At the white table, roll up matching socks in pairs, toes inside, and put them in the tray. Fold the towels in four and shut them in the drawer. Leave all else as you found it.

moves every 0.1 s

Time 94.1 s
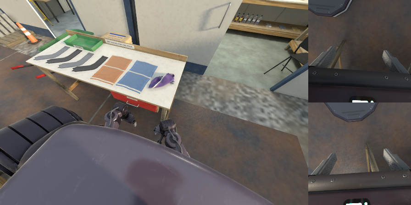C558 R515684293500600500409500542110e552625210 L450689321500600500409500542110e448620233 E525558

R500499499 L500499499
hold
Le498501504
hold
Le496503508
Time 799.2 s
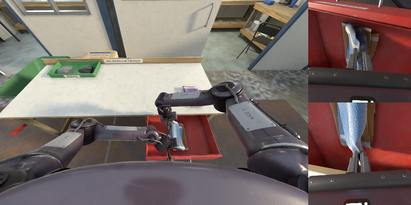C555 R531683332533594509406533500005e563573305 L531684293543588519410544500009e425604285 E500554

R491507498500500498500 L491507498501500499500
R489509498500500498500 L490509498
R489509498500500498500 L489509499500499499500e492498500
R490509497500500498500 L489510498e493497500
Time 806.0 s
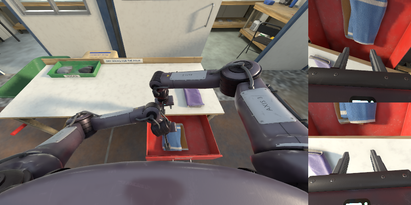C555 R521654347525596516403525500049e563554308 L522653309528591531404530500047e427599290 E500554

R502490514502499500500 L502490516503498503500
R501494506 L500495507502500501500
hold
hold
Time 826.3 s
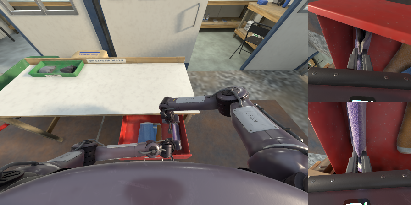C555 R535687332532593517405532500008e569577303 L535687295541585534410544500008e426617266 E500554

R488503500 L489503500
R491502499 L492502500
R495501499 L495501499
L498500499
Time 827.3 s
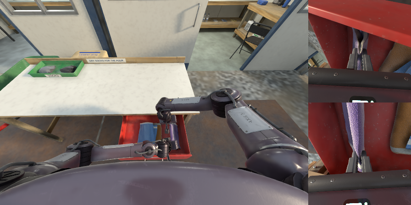C555 R531689332532593517405532500008e565579303 L531689295541585534410544500008e422617265 E500554

R496501500 L496501500501500500500
R495501499 L495502499
R494501499501500499500 L495502499
R495502499 L496502499
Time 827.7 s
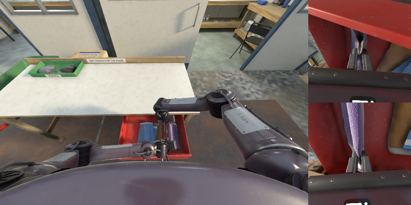C555 R529689332534593518406534501008e562580303 L529690295541584534410544500008e421616265 E500554

R495502499 L496502499e497498503
R495502499 L495502499
R495502500500500499500 L495502500
R495502500 L495502499
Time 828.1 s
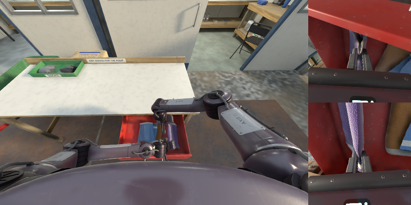C555 R527691333534592517406535500008e559581302 L527691295541584534410544500008e419615266 E500554

R495501500500500499500 L495502499
R496501500 L495502499
R496502499500500499500 L496503499
R496503499 L496503499
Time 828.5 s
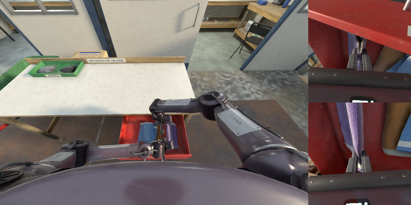C555 R525692333536592517407536500008e556582302 L525692296541584534410544500008e418615265 E500554

R496503499501500499500 L495503499
R496503500 L495503499
R496503500500499499500 L496503499
R497503500 L497504500
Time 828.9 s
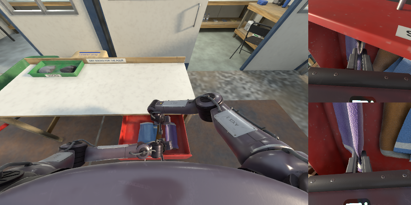C555 R523694333537591518407537500008e553584301 L523694296541584534410544500008e417615265 E500554

R497503499500500499500 L497504499500500501500
R497503499 L497503499
R497503499500500499500 L497503499
R497503499 L497504499
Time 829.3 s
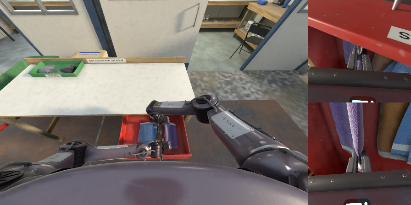C555 R522695333538591517408538500008e550585300 L521695296540585534410543500008e416615264 E500554

R496503499500500499500 L497504499
R497504500 L497504500
R497504500501500499500 L497504500500500501500
R498504499 L497504499
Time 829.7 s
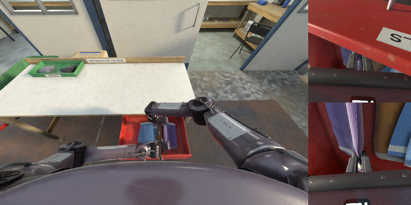C555 R520697333539591518408539501008e546587299 L520697296540585534409542500008e416615264 E500554

R499504499500500499500 L498504499
R498504499 L498504499
R498504500500500499500 L498504499
R499504500 L498505500500500501500
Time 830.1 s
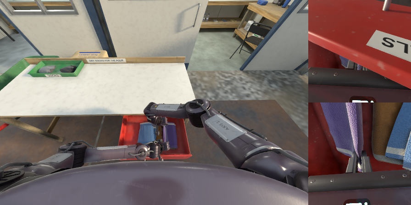C555 R519700333540590517408540500008e543589298 L519700296540585534409542500008e416615264 E500554

R499504499500500499500 L499505500
R499504499 L499504499
R499504499501500499500 L499504499e502499504
R499504499 L498505499500500501500
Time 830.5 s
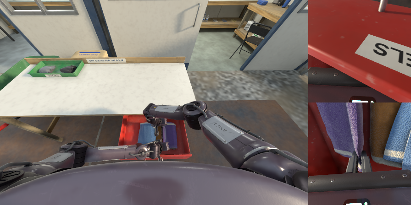C555 R519702333540590518409541501008e541590297 L518702296539585534409541500008e417615264 E500554

R499504499500500499500 L499504500
R500502499 L499503499
hold
hold
hold
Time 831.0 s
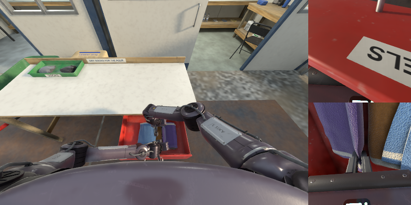C555 R518703333541590517409541501008e539591295 L518703296539586534409541500008e417615265 E500554

hold
R501499499500500500518 L501499499501500500518
hold
hold
hold
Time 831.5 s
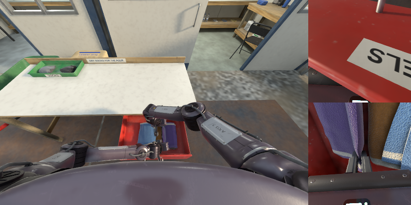C555 R518703333540590517409541500014e539591296 L518703296539585535409541500008e417615264 E500554

hold
R500499499
hold
hold
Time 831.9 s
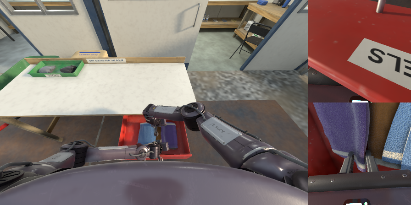C555 R518703333541590517409541500026e539591295 L518703296539585535409541500026e417615265 E500554

hold
hold
L500500499
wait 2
R500497499 L499497499
R499493499 L498494500499500501500
R497490499500500501500 L497491500
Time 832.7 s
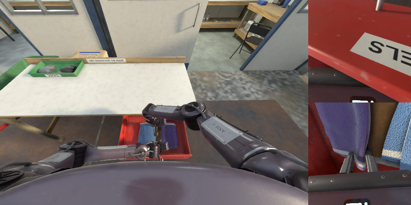C555 R518701333540590517409541500026e539591296 L518701296538586534409540500026e417615264 E500554

R496488499 L496489499
R496487498500500502500 L495487499
R495486498 L495486499
R495484499500500502500 L495485499500500501500
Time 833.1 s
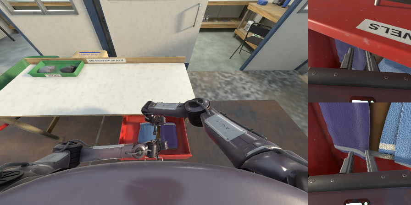C555 R515696333538591517408539500026e542588298 L515696296538586534408540500026e413613264 E500554

R495483498500500503500 L494483499500500502500
R494481498500500503500 L495481499500500502500
R496480498500500503500 L495480498500500502500e493495502
R498474498500500503500 L498475497500500502500e494496503
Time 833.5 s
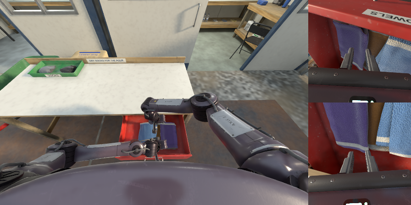C555 R513687333534592518406534500026e547583301 L513687296535587534407537500026e409612264 E500554

R501469497500500503500 L501470498500500502500e496498500
R503466498500500504500 L503466498500500502500
R504464498500500504500e522479508 L505464498
R504463498500500504500e518471509 L505464498500500501500
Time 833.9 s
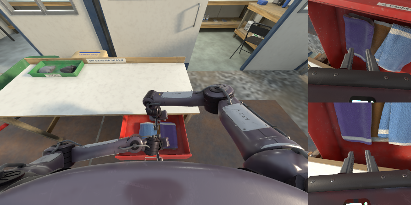C555 R514672332528594518404529500026e557575305 L514672295534588534407536500026e408612263 E500554

R504464498500500504500e514465509 L505464498500500502500
R504471498500500503500e509467507 L503471498
R503479497499500502500e506476504 L502479498
R501488498e502487502 L501489499
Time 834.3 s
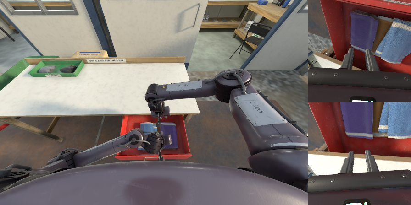C555 R515660332524595518403524500026e562562308 L515660295532588534406534500026e413617256 E500554

hold
R500500500
hold
hold
hold
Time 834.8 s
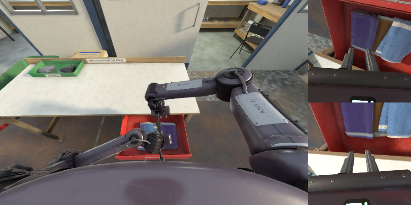C555 R515660332524596517403524500026e562561308 L515660295532589534406534500026e414617255 E500554

L501500498
hold
hold
hold
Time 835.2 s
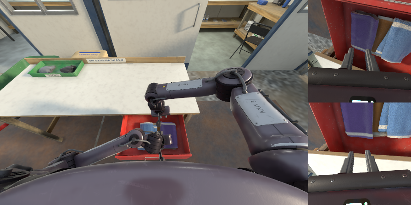C555 R515660332524595517403525500026e562561308 L515660295532589534406534500026e414617255 E500554

Le501501496
L501500499e502505484
Le504507474
Le504507473
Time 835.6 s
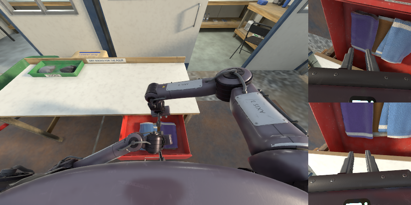C555 R515660332524595517403525500026e562561308 L515660295532589533406534500026e414619248 E500554

Le505506476
Le505505478
Le506504480
Le507503482
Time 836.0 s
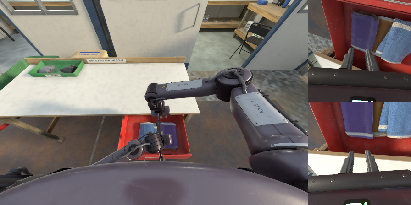C555 R515660332524595517403525500026e562561308 L515660295532589533406534500026e416621239 E500554

Le509503483
Le511504483
Le512504484
Le514503485
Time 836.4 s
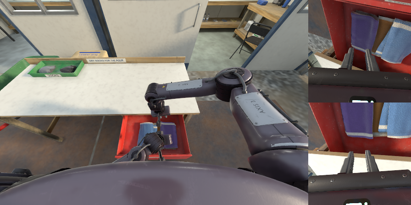C555 R515660332524595517403525500026e562561308 L515660295532589533406534500026e420623231 E500554

Le517503485
Le519503484
Le521502484
Le523501483
